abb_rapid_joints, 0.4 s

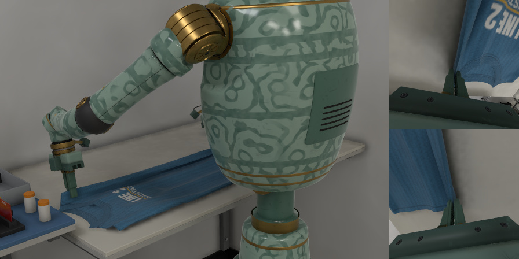R joints 47 26 -45 54 85 -111 -39, 491 -305 37, -20 0 -98, 98 0 -20, 4. L joints 48 27 -49 54 87 -109 -39, 490 312 36, -20 0 -98, -98 -1 20, 4. Torso joints 427. Base. Camera -793 1041 614, 70 -66 -27, -69 -72 -2
T_ROB_R: MoveAbsJ [46.9,25.9,-45.3,54.1,85.3,-110.8,-39.1], vmax, fine, tool0;
T_ROB_R: g_MoveTo 3.9;
T_ROB_L: MoveAbsJ [48.1,27.4,-48.7,53.7,87.3,-109.0,-39.1], vmax, fine, tool0;
T_ROB_L: g_MoveTo 4.2;
Set_torso [426.6];
Set_base [0.0,0.0,0.0];

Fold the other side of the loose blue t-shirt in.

T_ROB_R: MoveAbsJ [48.6,23.7,-45.7,48.7,83.5,-108.9,-42.2], vmax, fine, tool0;
T_ROB_R: g_MoveTo 5.4;
T_ROB_L: MoveAbsJ [49.6,25.1,-48.8,48.1,85.6,-106.9,-42.6], vmax, fine, tool0;
T_ROB_L: g_MoveTo 0.0;
